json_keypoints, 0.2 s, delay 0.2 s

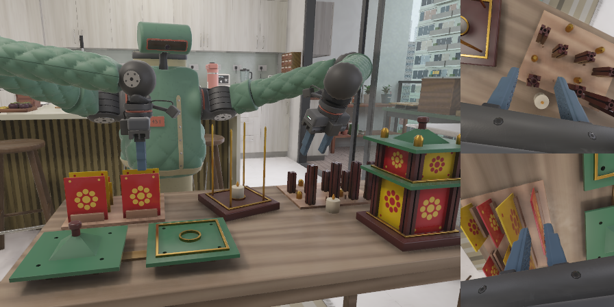R 665 -107 908, 0 0 -100, 100 -6 0, 20. L 696 354 929, -45 -6 -89, -13 99 0, 51. Camera 1490 -108 1115, -94 26 -22, 27 96 1
{"right": {"points": [664.6, -106.7, 1028.2, 644.8, -105.8, 908.2, 684.5, -108.1, 908.2]}, "left": {"points": [750.3, 361.2, 1035.8, 691.5, 389.1, 929.0, 700.6, 319.0, 929.0]}}

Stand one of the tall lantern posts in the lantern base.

{"right": {"points": [664.2, -106.8, 1028.4, 644.5, -105.8, 908.4, 684.1, -108.1, 908.5]}, "left": {"points": [750.0, 361.2, 1020.7, 691.4, 388.9, 913.7, 700.5, 318.8, 914.0]}}
